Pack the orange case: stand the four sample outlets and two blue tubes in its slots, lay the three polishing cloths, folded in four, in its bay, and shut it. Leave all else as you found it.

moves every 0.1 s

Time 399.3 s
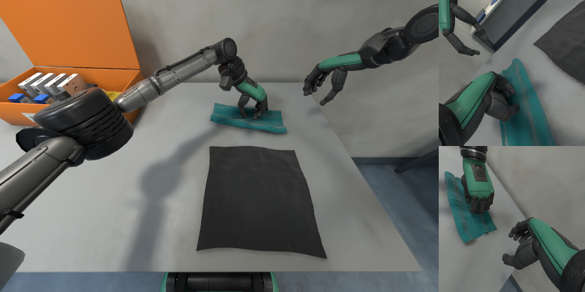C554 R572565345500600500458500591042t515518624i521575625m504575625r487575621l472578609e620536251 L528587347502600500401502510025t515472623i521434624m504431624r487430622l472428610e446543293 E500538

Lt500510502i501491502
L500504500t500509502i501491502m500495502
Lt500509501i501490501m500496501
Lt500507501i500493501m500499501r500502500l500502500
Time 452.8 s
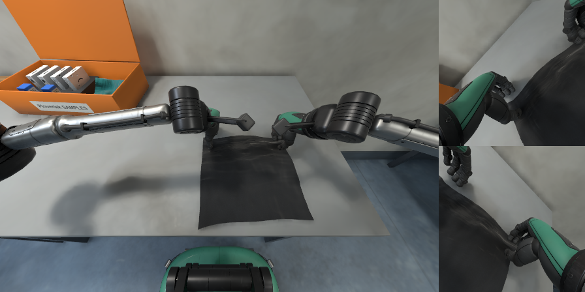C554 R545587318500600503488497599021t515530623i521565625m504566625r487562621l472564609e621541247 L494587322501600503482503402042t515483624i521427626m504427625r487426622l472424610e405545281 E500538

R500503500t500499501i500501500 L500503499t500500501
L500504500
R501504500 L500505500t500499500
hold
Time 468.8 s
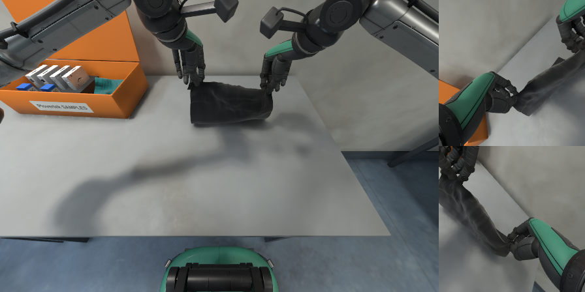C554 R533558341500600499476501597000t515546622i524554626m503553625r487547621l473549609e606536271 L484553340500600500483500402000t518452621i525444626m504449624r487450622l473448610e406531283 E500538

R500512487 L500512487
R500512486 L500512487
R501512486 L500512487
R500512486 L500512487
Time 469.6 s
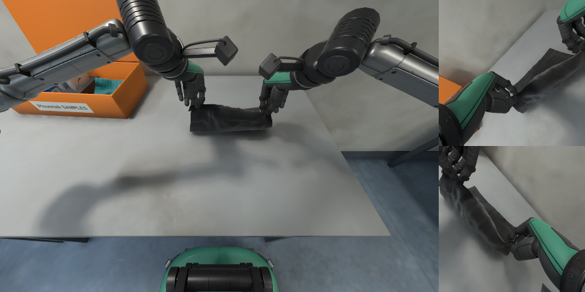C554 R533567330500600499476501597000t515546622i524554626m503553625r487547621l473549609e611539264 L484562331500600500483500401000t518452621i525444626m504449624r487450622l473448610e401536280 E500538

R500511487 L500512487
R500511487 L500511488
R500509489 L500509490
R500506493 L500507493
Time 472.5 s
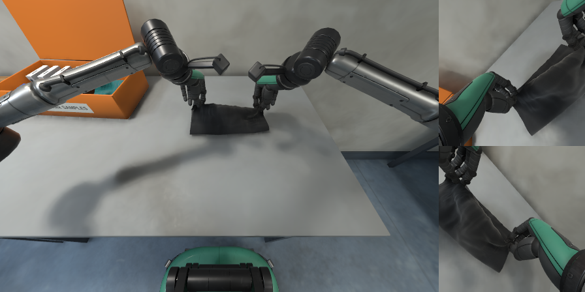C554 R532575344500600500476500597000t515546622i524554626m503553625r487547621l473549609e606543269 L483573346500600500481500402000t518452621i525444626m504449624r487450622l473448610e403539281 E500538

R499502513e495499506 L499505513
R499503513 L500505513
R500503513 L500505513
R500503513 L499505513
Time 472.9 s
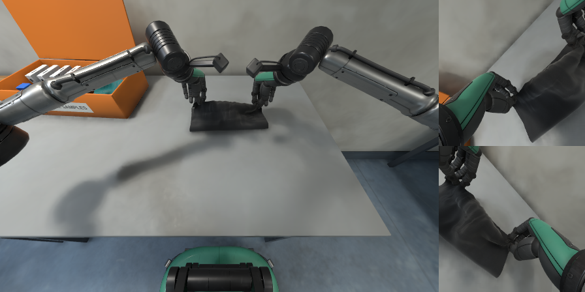C554 R532576350500600500476500597000t515546622i524554626m503553625r487547621l473549609e604543272 L483575351500600500482500402000t518452621i525444626m504449624r487450622l473448610e406540282 E500538

R500504511 L499506512
R499505510 L499506511
R499506508 L500507508
R499507504 L499508504
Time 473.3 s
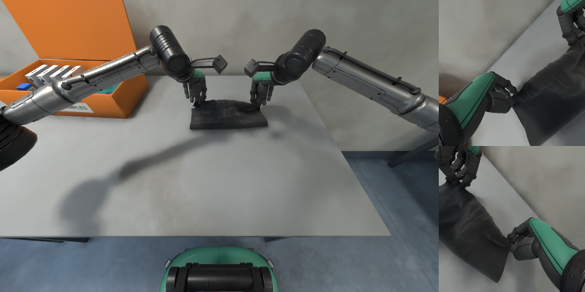C554 R532579354500600500476500597000t515546622i524554626m503553625r487547621l473549609e601544274 L483578355500600500481500402000t518452621i525444626m504449624r487450622l473448610e407541283 E500538

R500508501 L499509500
R500507498 L499508498
R500506497 L500507497
R500504497 L500506497
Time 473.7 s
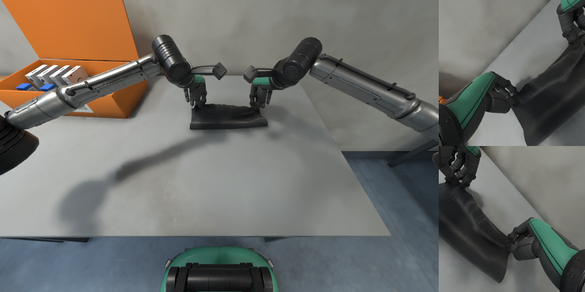C554 R531581353500600500476500597000t515546622i524554626m503553625r487547621l473549609e602545273 L483581355500600500482500402000t518452621i525444626m504449624r487450622l473448610e407543283 E500538

R500503498 L500504498
hold
hold
hold
R500499501t504524488i495482492m502493496r500501500l500501500 Lt501479489i494517493m501505498r500499500l500499500
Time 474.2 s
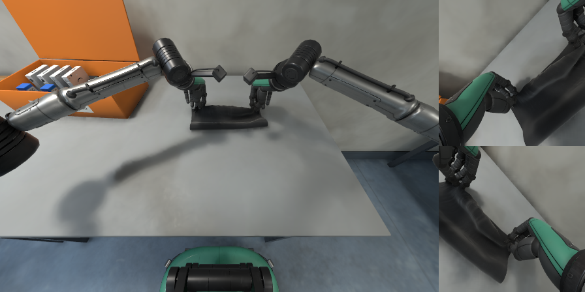C554 R531582353500600500476500597000t515546622i524554626m503553625r487547621l473549609e602545273 L483582354500600500482500402000t518452621i525444626m504449624r487450622l473448610e407543283 E500538

R500499502t502512495i496490496m502497498r500504500l499505500 L500499501t499491496i495511496m501501499r500496500l499496500
R500499502t500492501i496503499m501507500r500511500l500510500 L500498502t498511502i498498499m500491501r501492500l499490500
R500499502t500491502m500503500r500508500l500506500 L500498503t499513503i500500499m500494501l500495500
R500498502t501484503i497507499m500508500r501509500l500509500 Lt499520503i499495499m500489501r500491500l500494500
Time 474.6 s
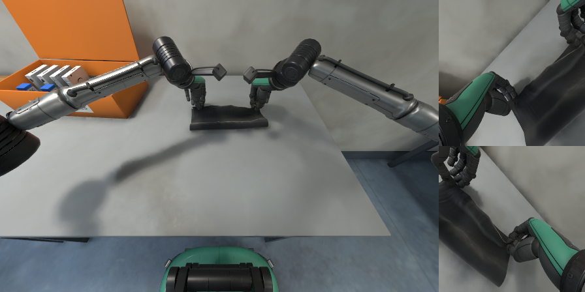C554 R532582354500600500476500597003t515539623i522556625m504557625r487556621l473557609e601545273 L483582355500600500482500402004t515461623i522442625m504442625r488443622l472441610e407543283 E500538

R500498503t500490502i499505500m500503500r500505500 L500499502t499511502i499497500m500496501r500496500l500496500
Rt500491501i500508501m500507501r500509500l500509500 L500499502t500509501i500493501m500493501r500492500l500491500
R500499502t500497500i500503500m500502500r500504500l500504500 L500498502t500502500i500497500m500498500r500496500l500495500
R500499502t500494500i500507500m500507500r500508500l500508500 L500498501t500506500i500492500m500493500r500492500l500492500
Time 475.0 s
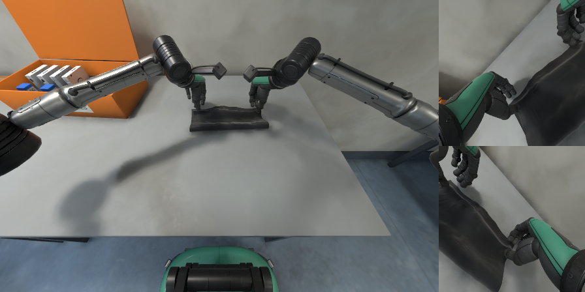C554 R532582355500600500476500597019t515530624i521564625m504564625r488564621l472566609e601545274 L483582356500600500482500402021t515471624i521436625m504435625r488435622l472433610e408543283 E500538

R500498502t500499500i500501500m500502500r500502500l500502500 L500498501t500501500i500499500m500499500r500498500l500498500
Rt500494500i500506500m500507500r500506500l500507500 L500498500t500506500i500494500m500494500r500494500l500494500
R500497500t500498500i500502500m500502500r500502500l500502500 L500497500t500502500i500498500m500498500r500498500l500498500
R500497500t500492500i500507500m500507500r500507500l500507500 L500497500t500507500i500493500m500493500r500493500l500493499
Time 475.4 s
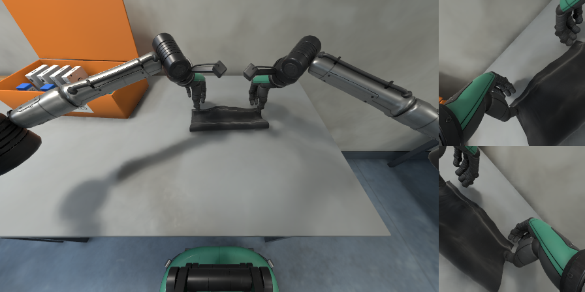C554 R532581355500600500476500597029t515525624i521569625m504569625r487570621l472572610e601545274 L483581356500600500482500402030t515476624i521431625m504430625r488430622l472428610e408543283 E500538

R500496500t500498500i500502500m500502500r500502500l500502500 L500497500t500502500i500498500m500499500r500499500l500498499e500495500
R500497500t500494500i500506500m500506500r500506500l500506500 L500497499t500506500i500495500m500495500r500495500l500494500
R500496499t500498500i500502500m500502500r500502500l500502500 L500497500t500502500i500499500m500499500r500499500l500499500
R500498499t500496500i500504500m500504500r500504500l500504500 L500498499t500504500i500496500m500496500r500496500l500497500
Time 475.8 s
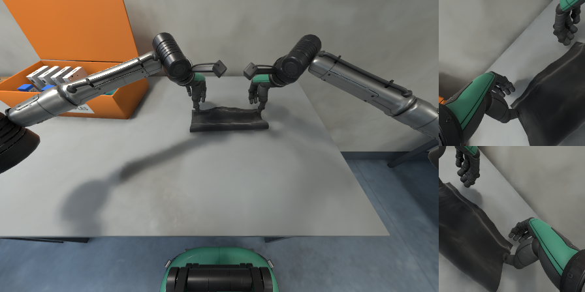C554 R532580356500600500476500597039t515520624i521574625m504575625r487575621l472577610e600545274 L483580356500600500482500402040t515481625i521426625m504426625r488425622l472423609e408542284 E500538

R500497500m500502500r500501500 L500497500t500502500i500498500m500498500r500498500
R500497500t500497500i500502500m500502500r500502500 L500496500t500502500i500498500m500497500r500497500l500497500
R500496500i500502500l500501500 Lt501502500i500499500
R500496500i500501500m500501500 L500497500i500499500
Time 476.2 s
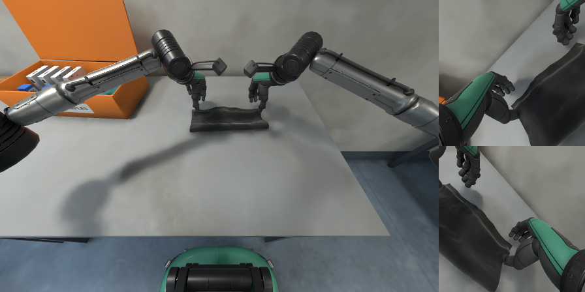C554 R532579356500600500476500597045t515517624i521577625m504577625r487577621l472579610e600545274 L483579356500600500482500402045t515483624i521423625m504423625r488422622l472420609e408542284 E500538

R500496500t500498500i500502500m500502500r500502500l500502500 L500496500t500502500i500498500m500499500r500498500l500499500
R500492500 L500491500m500499500r500499500
R500486499t500498500i500502500m500502500r500502500l500502499 L500486499t500502500i500498500m500498500r500498500l500498500
R500481499 L500481499
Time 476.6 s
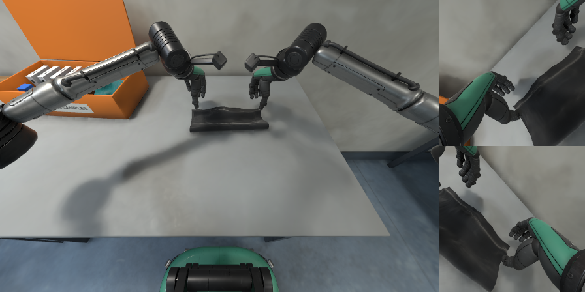C554 R532575356500600500476500597049t515515624i521579625m504579625r487579621l472581609e600544275 L483575356500600500482500402049t515485625i521421625m504421625r488421622l472419609e408540284 E500538

R499480499t500498500i500502500m500502500r500502500l500502500 L500480499t500502500i500498500m500498500r500498500l500498500
R500481500m500501500 L501481500
R500485501 L500485500
R500491500 L500491500
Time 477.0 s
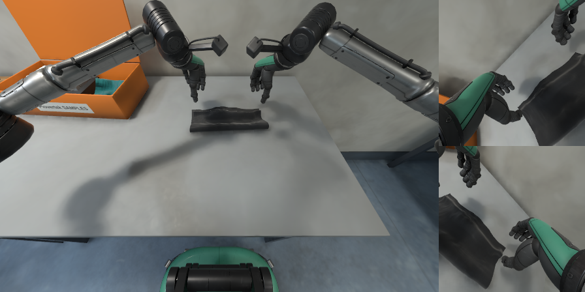C554 R532569356500600500476500597052t514514624i521580625m504580625r487581621l472583609e600541276 L483569356500600500481500402052t515486625i521420625m504420625r488419622l472418609e408538285 E500538

hold
hold
hold
R502499500 L501499499500501500500
R504498499 L502499499500503500500
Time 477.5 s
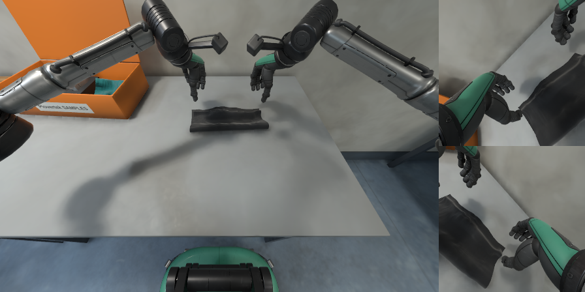C554 R532568356500600500476500597052t514514624i521580625m504580625r487581621l472583609e600541276 L483568356500600500481500402052t515486625i521420625m504420625r488419622l472418609e409537285 E500538

R508497498500501500500 L504499499500506500500
R510496497 L505500498500508500500l500499500
R513495497 L506500497500509499500
R514494497500501500500 L507499496500511499500t500501500i500499500m500499500r500499500
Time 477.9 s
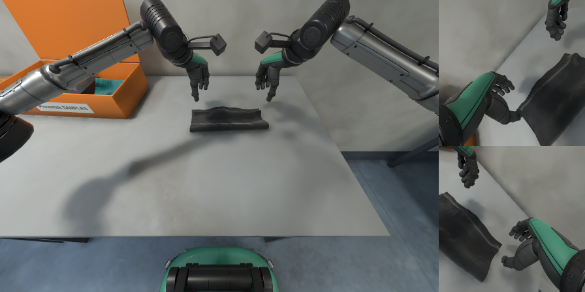C554 R536566355500600501477499597052t514514624i521580625m504580625r487581621l472583609e602540274 L485568355501600500470500405052t515487625i521420625m504420625r488419622l472417609e408538284 E500538

R516494496 L507499497500512500500
R515494496e510494492 L507499497500512500500t500501500i500499500m500499500r500499500l500499500
R516494496 L508500497500512500500t500501500i500499500m500499500r500499500e499498500
R515493496500501500500 L508499496500512500500t500501500i500499500m500499500r500499500
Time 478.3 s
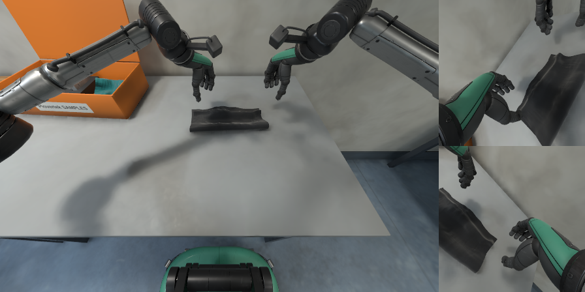C554 R543564353500600500478500597052t514514624i521580625m504580625r487581621l472583609e606538270 L488568354501600500454501411054t515488625i521419625m504419625r487418622l472416609e408538284 E500538

R516493496 L507499496500512500500t500501500r500499500
R516493497 L507499496500512499500t500501500i500499500m500499500r500499500l500499500
R515494496 L508499497500512499500t500501500
R515494496499501500500 L508499497500512500500t500501500i500499500m500499500r500499500
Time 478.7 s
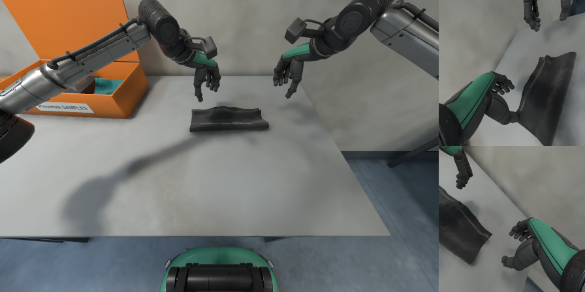C554 R549561351500600501479499598052t514514624i521580625m504580625r487581621l472583609e609537267 L491567353501600500439501421056t515489625i521418625m504418625r487417622l472415609e409538285 E500538

R515494496 L508500497500511500500t500501500m500499500r500499500
R515494495500501500500 L507500496500511500500
R514494494 L507500497500512500500
R513494493500501500500 L507501497500512499500
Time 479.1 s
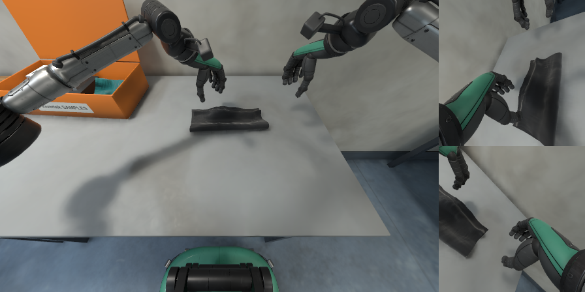C554 R555559349500600500480500598052t514514624i521580625m504580625r487581621l472583609e612537263 L494568352501600500427501432057t515489625i521417625m504417625r487417622l472415609e410539285 E500538

R512494491 L507502497500512499500
R511495489500501500500 L506503497500512500500
R511495488500501500500 L506502497500512500500
R510495488 L507503496500512500500
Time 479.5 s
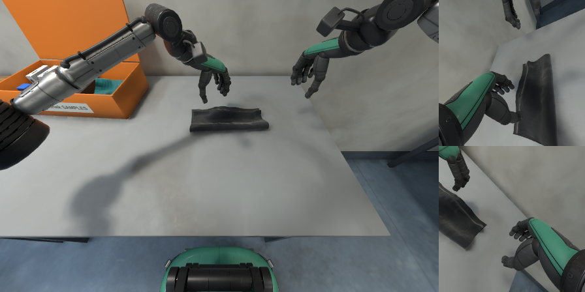C554 R559557346500600501481499598052t514514624i521580625m504580625r487581621l472583609e616536259 L496569350502600500418501443057t515489625i521417625m504417625r487417622l472415609e412540286 E500538

R510495487499501500500 L507503497500512500500
R509495487 L507503497500512500500
R510495487500502500500 L506503497500511499500
R509494486 L506503497500512499500
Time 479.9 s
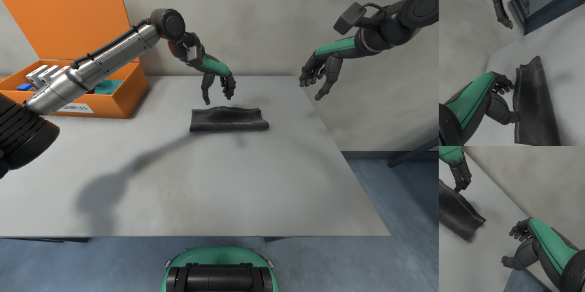C554 R563555340500600500483500599052t514514624i521580625m504580625r487581621l472583609e619535254 L500570349502600500409502459057t515489625i521417625m504417625r487417622l472415609e415542287 E500538

R509494486 L506502497500512500500
R509494487500501500500 L507502497500512500500
R509495487 L507503497500512500500e508499503
R509495486499501500500 L507503497500512500500
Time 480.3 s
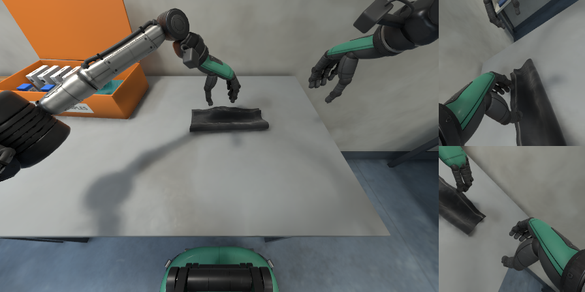C554 R567553334500600500484500599052t514514624i521580625m504580625r487581621l472583609e621533248 L502571348502600500403502476057t515489625i521417625m504417625r487417622l472415609e418543288 E500538

R510495486499501500500 L506503497500512500500
R510495486500501500500 L506503497500511499500
R509495487500501500500 L506505497500511500500
R509495487500501500500 L506507497500511500500
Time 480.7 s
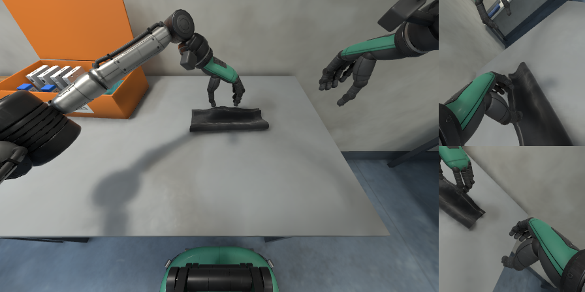C554 R571551329500600500486500599052t514514624i521580625m504580625r487581621l472583609e624532242 L505573347503600500400503492057t515489625i521417625m504417625r487417622l472415609e422543289 E500538

R508495488 L504511498500508500500
R507496490500501500500 L503512498
R504497492 L502511499500501500500
R503498495 L501508499
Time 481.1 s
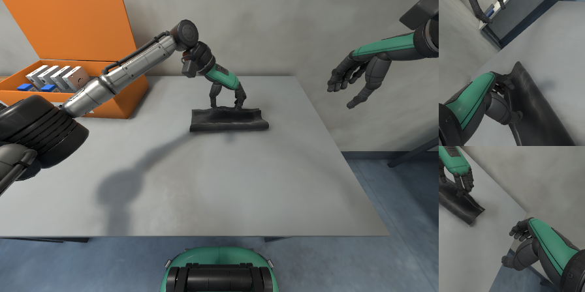C554 R573550325500600500487500599052t514514624i521580625m504580625r487581621l472583609e625530237 L506578346503600500400503497057t515489625i521417625m504417625r487417622l472415609e424545290 E500538

R502499497 L501505500
hold
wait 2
L500501499
L500503499
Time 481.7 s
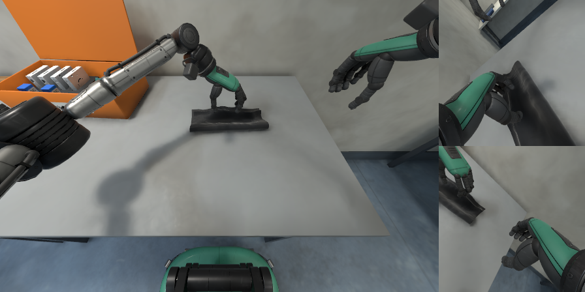C554 R573550325500600500487500599052t514514624i521580625m504580625r487581621l472583609e625530236 L506579346503600500400503497057t515489625i521417625m504417625r487417622l472415609e424546290 E500538

R500499500 L501506499
L501507499
L501508498
L501508498501500500500
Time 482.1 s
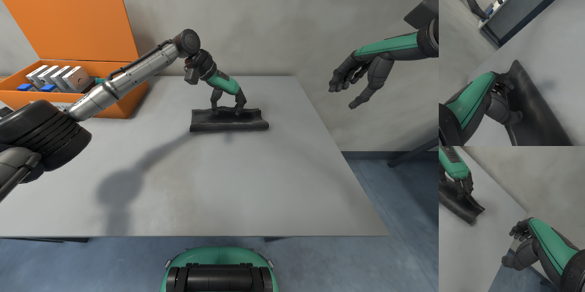C554 R574550325500600500487500599052t514514624i521580625m504580625r487581621l472583609e625530236 L507582346503600499400503497057t515489625i521417625m504417625r487417622l472415609e424547289 E500538

L501507498
L501505499
hold
L500501500
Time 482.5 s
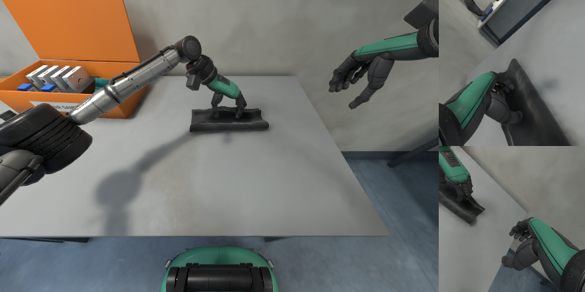C554 R574550325500600500487500599052t514514624i521580625m504580625r487581621l472583609e625530236 L507584345503600500400503497057t515489625i521417625m504417625r487417622l472415609e424549289 E500538

hold
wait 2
L500500500
L500502500
L500504500
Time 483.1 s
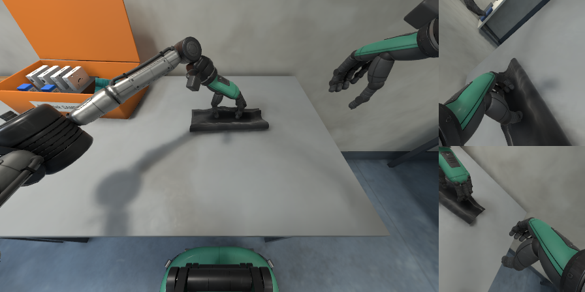C554 R574550325500600500487500599052t514514624i521580625m504580625r487581621l472583609e625530236 L507585346503600500400503497057t515489625i521417625m504417625r487417622l472415609e424549289 E500538

L500505499
L500505499
L500505499
L500505500
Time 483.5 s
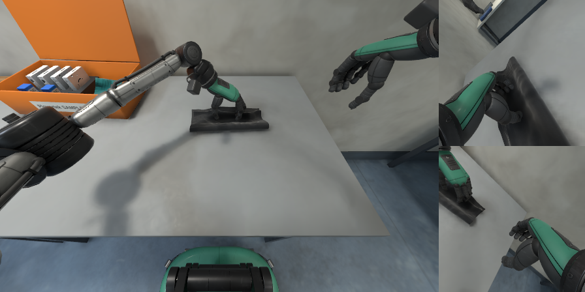C554 R574550325500600500487500599052t514514624i521580625m504580625r487581621l472583609e625530236 L507587345503600500400503497057t515489625i521417625m504417625r487417622l472415609e424550288 E500538

L500505500
L500505500
L500506500
hold
Lt501500500
Li500499500m500499500
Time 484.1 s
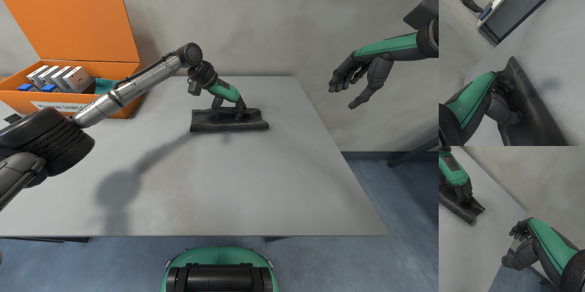C554 R574550325500600500487500599052t514514624i521580625m504580625r487581621l472583609e625530236 L507587346503600501400503497058t515490624i521418625m504417625r487417622l472415609e424550289 E500538

L499505500
hold
Li499499500
Li499499500
Lt501499500i499500500r500502500l501502500
Li500501500m500501500r500501500l501501500
Lt501497500i500502500m500502500r500502500l500502500
Lt501489500i500506500m500503500r500505500l500505500
Lt502478497i500511499m500505499
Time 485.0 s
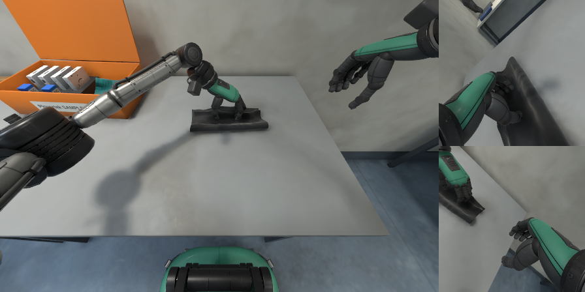C554 R574550325500600500487500599052t514514624i521580625m504580625r487581621l472583609e625530236 L507587346503600501400503497051t515486624i521420625m504419625r487421622l473419609e424550289 E500538

Lt502472495i500514498m500507499r500504500l500504500
Lt502481496r500503500l500503500
L500505500t500497500i500503500m500502500r500501500l500501500
L499504500t499513503i500495501m500497501r500498500l500498500
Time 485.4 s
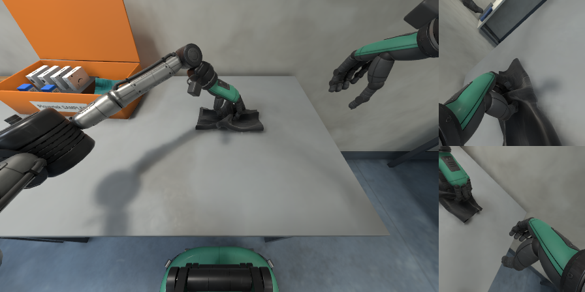C554 R574550325500600500487500599052t514514624i521580625m504580625r487581621l472583609e625530236 L507587346504600501400504497023t516466621i520430624m504426624r487424622l473422609e424550288 E500538

Lt499521504i500490502m500495502r500496500l500496500
Lt499519503i501490502m500495502l500496500
Lt499517502i501491501m500496501
Lt500514501m500497500
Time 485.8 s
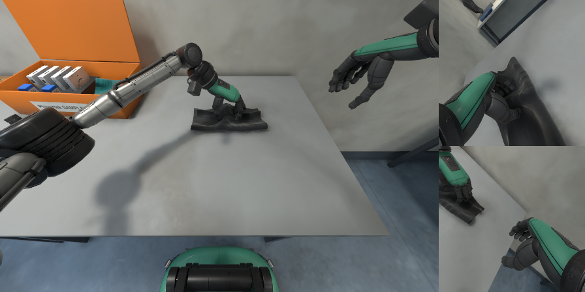C554 R573550325500600500487500599052t514514624i521580625m504580625r487581621l472583609e625530236 L507587346503600501400503497048t514483624i521420626m504420625r487420622l473418609e424550289 E500538

Lt500512500i500496500
Li500499500m500500501r500501500l500501500
Lt501501500m500499500r500502500l500502500
Lt502486499i500506500m500503500r500504500l500504500
